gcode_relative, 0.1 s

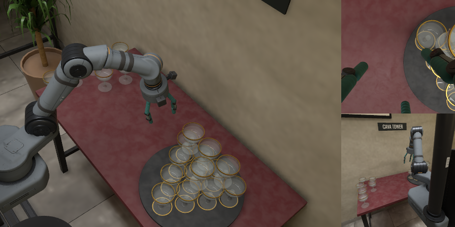R 622 -119 284, 25 5 -97, 67 -73 13, 99. Base. Camera -74 -862 1416, 48 46 -75, 76 -65 8

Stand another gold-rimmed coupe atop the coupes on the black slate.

G91 G1 X-7.3 Y23.1 Z-4.6 A0.0 B-0.3 C1.5 S98.6
